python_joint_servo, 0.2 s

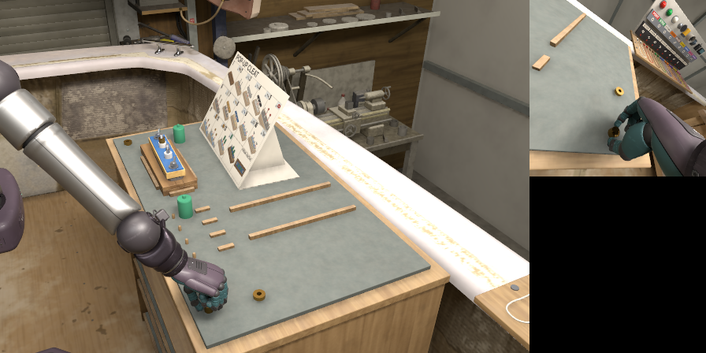R joints 61 46 13 90 39 17 -70, 477 -415 28, 0 0 -100, 94 -34 0, 10, tips 15 29 124, 16 66 125, 6 43 74, -10 40 66, -22 39 59. Torso joints 705. Base. Camera 266 -1140 792, 36 77 -52, 91 -42 0
arm.servo_j([1.069, 0.807, 0.230, 1.574, 0.686, 0.292, -1.215])
arm.gripper.move(0.010)
arm.move_thumb(0.015, 0.029, 0.124)
arm.move_index(0.016, 0.066, 0.125)
arm.move_middle(0.006, 0.043, 0.074)
arm.move_ring(-0.010, 0.040, 0.066)
arm.move_little(-0.022, 0.039, 0.059)
torso.move(0.705)
base.move(0.000, 0.000, 0.000)

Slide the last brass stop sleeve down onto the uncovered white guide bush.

arm.gripper.move(0.006)
arm.move_thumb(0.015, 0.032, 0.124)
arm.move_index(0.016, 0.063, 0.125)
arm.move_little(-0.021, 0.039, 0.059)
